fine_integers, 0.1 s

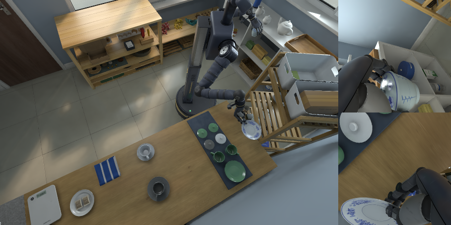R 209 -661 150, 60 -73 -33, -21 25 -94, 0, tips 15 38 124, 24 50 126, 6 52 125, -10 43 56, -22 42 51. L 503 388 115, 43 17 -89, -50 86 -8, 64, tips 15 -8 124, 21 -86 125, 3 -89 125, -12 -89 122, -27 -84 109. Base. Camera -315 -1144 1201, -2 45 -89, 100 5 1
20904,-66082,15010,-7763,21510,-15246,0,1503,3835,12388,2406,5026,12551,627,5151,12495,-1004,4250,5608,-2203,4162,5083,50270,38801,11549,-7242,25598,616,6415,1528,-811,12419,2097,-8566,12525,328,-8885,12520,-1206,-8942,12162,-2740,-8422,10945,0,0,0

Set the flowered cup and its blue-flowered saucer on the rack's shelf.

21819,-65583,14470,-8218,20988,-15045,0,1863,6158,11336,2142,4174,12209,548,4478,12193,-1051,4198,5671,-2142,4176,5145,50256,38803,11594,-7240,25593,615,4951,1442,-3025,12222,2031,-7392,12450,347,-8205,12429,-1115,-8584,12170,-2741,-8426,10943,11,0,0
